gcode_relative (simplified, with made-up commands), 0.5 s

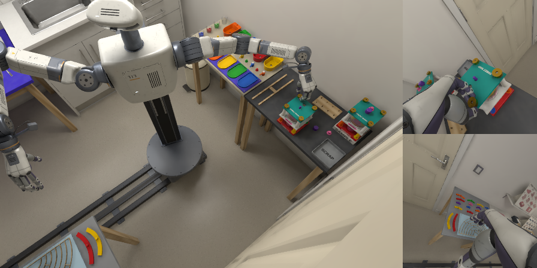R 390 -488 405, 0 0 -100, 100 0 0, 96, tips 15 -12 123, 21 106 124, 4 106 125, -13 107 122, -28 104 102. L 263 751 163, -1 1 -100, -100 -6 1, 17, tips 16 -29 124, 24 -63 126, 6 -61 125, -10 -41 58, -21 -41 53. Base. Camera 891 60 1276, -46 9 -88, 30 95 -6

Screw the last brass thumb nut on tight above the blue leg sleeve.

T2 G91 G1 X1.1 Y-0.3 Z-0.3 A-0.1 B-0.2 C-26.1 S2.6
T2 M100 (thumb) -1.5 0.4 0.3
T2 M100 (ring) -0.9 -1.1 -1.7
T2 M100 (little) -0.5 -1.3 -1.9
